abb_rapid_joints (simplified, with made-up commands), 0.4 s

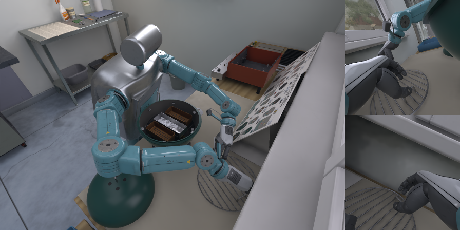R joints 126 53 -111 87 72 -44 69, 726 -302 865, 19 30 -94, 95 -30 10, 33, tips 15 23 124, 23 71 125, 7 71 125. L joints 94 -6 -67 50 105 -46 -23, 615 -204 852, -19 -50 -84, -42 82 -39, 33, tips 15 -23 124, 24 -71 125, 6 -71 125. Torso joints 114. Base. Camera 642 -647 1492, -32 65 -68, 92 40 -5
T_ROB_R: MoveAbsJ [126.4,52.5,-111.2,86.8,72.1,-43.8,68.8], v10, fine, tool0;
T_ROB_R: g_MoveTo 33.1;
T_ROB_R: Set_thumb [14.6,22.8,124.1];
T_ROB_R: Set_index [23.3,70.9,125.3];
T_ROB_R: Set_middle [6.9,71.0,124.9];
T_ROB_L: MoveAbsJ [94.3,-5.8,-67.3,50.3,104.6,-46.4,-23.2], v10, fine, tool0;
T_ROB_L: g_MoveTo 33.3;
T_ROB_L: Set_thumb [15.0,-22.6,124.2];
T_ROB_L: Set_index [23.7,-71.1,125.3];
T_ROB_L: Set_middle [6.2,-70.7,125.1];
Set_torso [113.9];
Set_base [0.0,0.0,0.0];

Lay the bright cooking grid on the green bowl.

T_ROB_R: MoveAbsJ [124.5,51.4,-111.3,82.6,73.9,-41.4,65.6], v50, fine, tool0;
T_ROB_R: g_MoveTo 32.8;
T_ROB_R: Set_thumb [14.7,22.8,124.1];
T_ROB_R: Set_index [23.3,71.2,125.3];
T_ROB_L: MoveAbsJ [93.4,-6.1,-73.0,47.0,112.7,-43.2,-30.5], v100, fine, tool0;
T_ROB_L: g_MoveTo 33.1;
T_ROB_L: Set_thumb [15.1,-22.3,124.4];
T_ROB_L: Set_index [23.6,-70.3,125.4];
T_ROB_L: Set_middle [6.2,-70.6,125.1];
Set_base [-0.1,0.0,0.0];
